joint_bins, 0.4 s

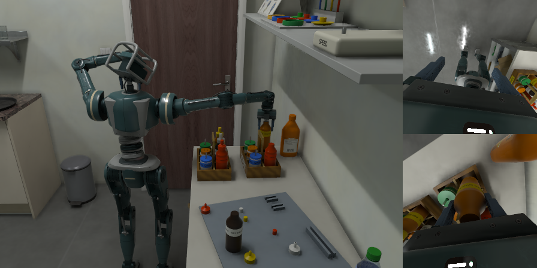R joints 24 104 -44 51 113 -84 -46, 222 -771 212, 1 0 -100, -6 -100 0, 66. L joints 135 36 -96 108 131 -98 74, 334 113 415, 0 0 -100, 0 -100 0, 110. Torso joints 496. Base. Camera -1610 -641 982, 90 13 -41, 14 -99 -1

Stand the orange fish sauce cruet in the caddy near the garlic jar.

129 126 124 129 128 131 129 146 128 128 128 128 128 128 128 255 128 128 128 128
